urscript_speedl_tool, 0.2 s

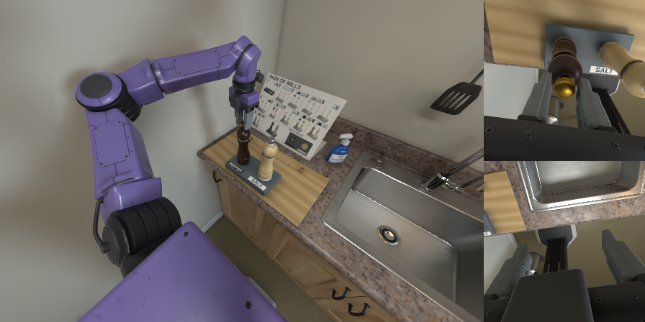R 480 116 170, 0 100 0, 76 0 -66, 94. L 6 349 491, 0 100 0, 68 0 -73, 34. Base. Head 41 49. Camera 603, 0 75 66, 100 0 0

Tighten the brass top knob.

speedl(in_tool([0.000, 0.000, 0.000, 0.00, 0.00, 0.00]), a=5) # right
rq_move(0) # right
speedl(in_tool([0.001, 0.000, 0.003, 0.00, 0.00, -2.07]), a=5) # left
rq_move(163) # left
set_base([0.000, 0.000, 0.00])
set_head([0.00, 0.00])
